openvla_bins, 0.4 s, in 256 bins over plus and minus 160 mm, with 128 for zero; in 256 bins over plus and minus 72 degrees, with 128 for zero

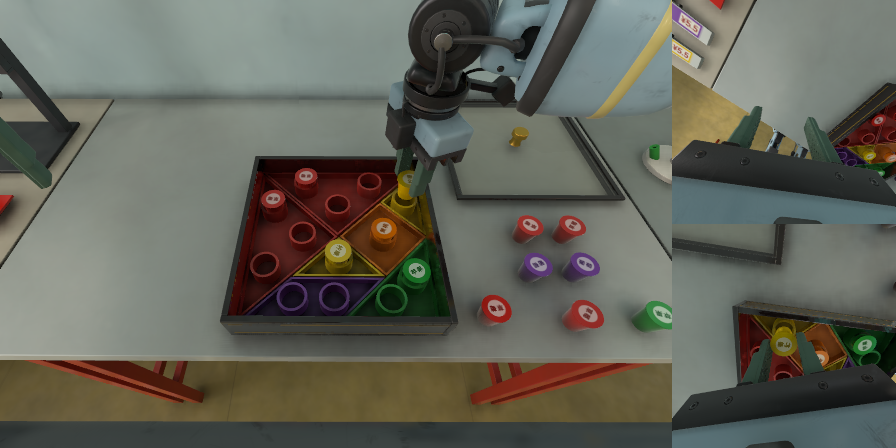R 108 -68 463, 0 57 82, 35 77 -54, 35. L -341 -40 323, 1 58 82, 91 -34 23, 60. Base. Head 0 55. Camera 419, 0 -58 -82

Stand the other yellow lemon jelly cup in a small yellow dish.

127 131 133 128 128 128 76 128 128 128 128 128 128 139 128 128 128 128 128
